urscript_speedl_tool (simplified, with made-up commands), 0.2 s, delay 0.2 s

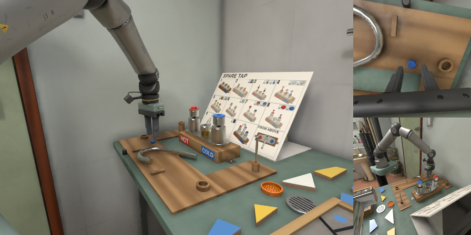R -104 235 750, 0 100 0, -66 0 75, 35. Base. Camera 285, -1 23 97, 100 4 0

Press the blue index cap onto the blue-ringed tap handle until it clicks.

speedl(in_tool([0.000, 0.000, 0.072, 0.00, 0.00, 0.00]), a=5)
rq_move(173)
set_base([0.000, 0.000, 0.00])
